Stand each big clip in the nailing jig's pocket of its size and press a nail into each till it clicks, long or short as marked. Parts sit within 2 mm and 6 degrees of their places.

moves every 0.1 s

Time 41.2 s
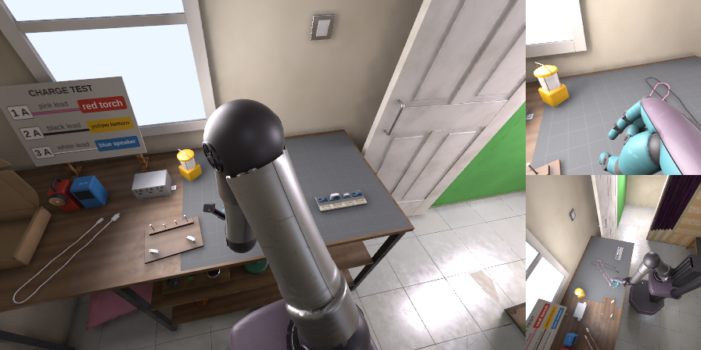C546 R465666366445578531541493591009t515530624i515565625m506543574r490540566l478539559e495544311

R453505456488507495500
R457508459491506495500
R464514466494505496500
R471519474497504498500
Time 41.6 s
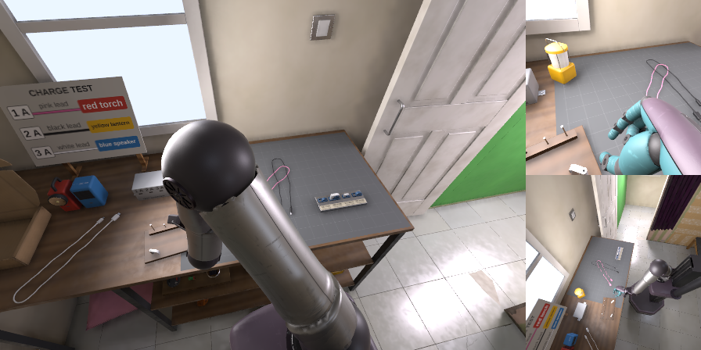C546 R452669353451583526546500589009t515530624i515565625m506543574r490540566l478539559e487544299

R481522485
R489521494
R496515499
R499507500500500500500
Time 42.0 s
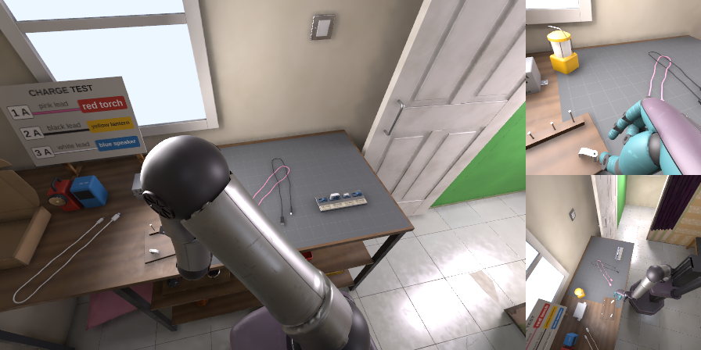C546 R447676350452584526548500588009t515530624i515565625m506543574r490540566l478539559e479549300

hold
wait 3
R502499500
R503500500
hold
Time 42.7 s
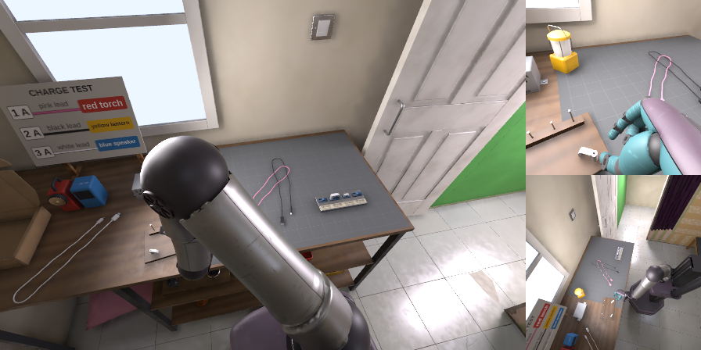C546 R447677350452584526548500588009t515530624i515565625m506543574r490540566l478539559e479550300

hold
hold
R497506501
R493514504
R488521506
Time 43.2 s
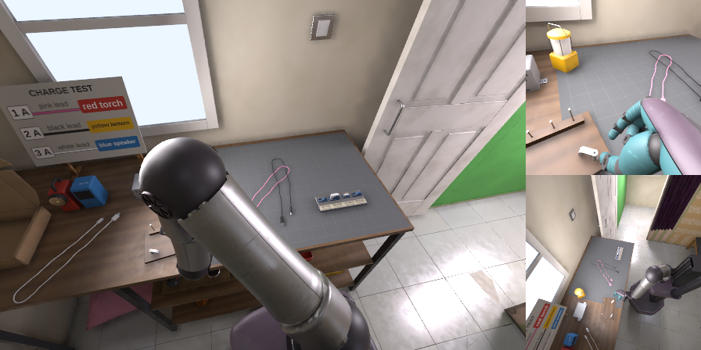C546 R446678350452584526548500588009t515530624i515565625m506543574r490540566l478539559e477552302

R487524507
R488521506
R491518504
R493512503
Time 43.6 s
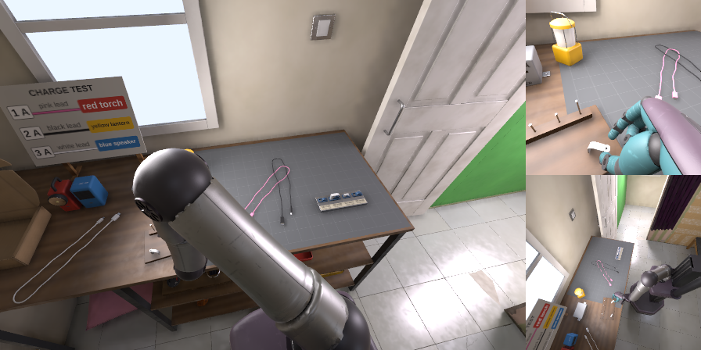C546 R442686353452584526548500588009t515530624i515565625m506543574r490540566l478539559e471559305

R495509502
R497505502
R499503501
hold
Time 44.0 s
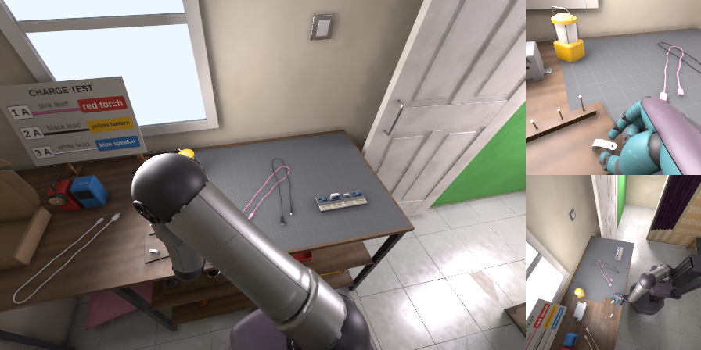C546 R440689354452584526548500588009t515530624i515565625m506543574r490540566l478539559e470562306

hold
hold
Rt500505500i500495500
hold
Rt500505500i501495500
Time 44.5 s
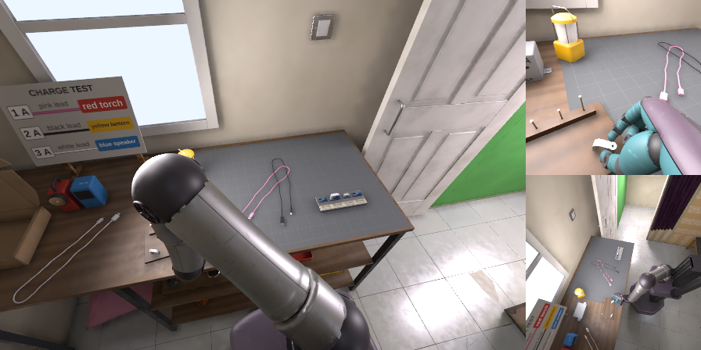C546 R440689354452584526548500588006t515532624i515562626m506543574r490540566l478539559e469562306

Rt500505500i501495500
Rt500504500i501495500
Rt500501500i500497500
Rt500504498i500495498m500500499r500500499
